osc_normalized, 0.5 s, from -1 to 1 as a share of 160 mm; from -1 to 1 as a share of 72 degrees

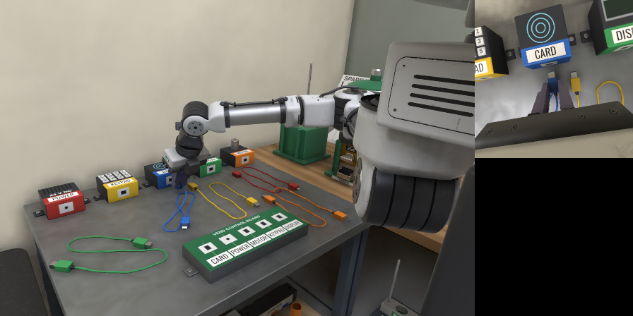R 825 -1 884, 43 -1 -90, 1 -100 1, 18. Base. Camera 75 409 1286, 72 -59 -36, -62 -78 3

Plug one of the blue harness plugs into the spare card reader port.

[0.072, 0.004, 0.007, 0.004, -0.015, -0.007, 0.99, 0.000, 0.000, 0.000]
